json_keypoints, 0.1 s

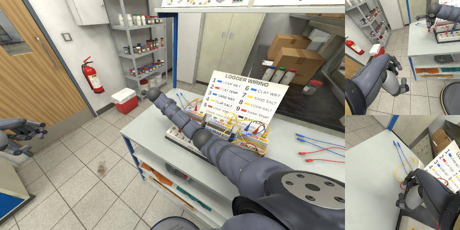R 669 -225 77, -3 -7 -100, 55 -84 4, 15, tips 17 26 106, 18 68 108, 6 44 74, -10 40 66, -22 39 59. L 499 299 243, -17 -30 -94, -86 51 -1, 14, tips 17 -27 107, 17 -68 108, 6 -43 74, -10 -41 66, -21 -39 60. Base. Head -22 42. Camera 128 -31 569, 69 -28 -67, -38 -92 0
{"right": {"points": [673.2, -216.5, 196.4, 659.6, -210.7, 76.0, 678.6, -239.6, 77.4], "thumb": [17.3, 26.1, 106.3], "index": [17.6, 67.6, 107.8], "middle": [5.9, 43.8, 74.5], "ring": [-9.7, 40.0, 66.1], "little": [-21.6, 39.3, 59.1]}, "left": {"points": [519.2, 334.5, 355.9, 484.2, 307.2, 243.1, 513.4, 290.0, 243.3], "thumb": [17.4, -26.7, 106.6], "index": [17.4, -67.7, 107.9], "middle": [6.2, -43.4, 74.0], "ring": [-10.1, -40.5, 66.1], "little": [-21.5, -38.9, 59.6]}, "base": [0.0, 0.0, 0.000], "head": [-0.390, 0.734]}

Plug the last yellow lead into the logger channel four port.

{"right": {"points": [685.0, -260.0, 176.0, 674.8, -247.7, 55.8, 691.3, -278.3, 56.4], "thumb": [17.3, 25.9, 106.3], "index": [17.6, 67.6, 107.7], "middle": [5.7, 43.9, 73.8], "ring": [-9.8, 39.8, 66.1], "little": [-21.5, 39.3, 59.1]}, "left": {"points": [519.2, 334.2, 356.0, 484.2, 306.9, 243.2, 513.4, 289.7, 243.4], "thumb": [17.5, -26.5, 106.8], "middle": [6.2, -43.4, 74.1], "little": [-20.6, -39.0, 59.6]}, "head": [-0.387, 0.734]}
